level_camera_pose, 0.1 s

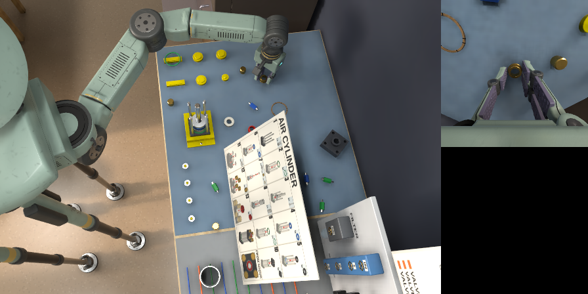R 179 1094 638, 0 100 0, -80 0 60, 28. Base. Camera 1938, 2 95 33, 100 -2 0
R545773410500600500420500560028 B500500500

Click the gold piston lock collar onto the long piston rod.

R545773410501600500420501560018
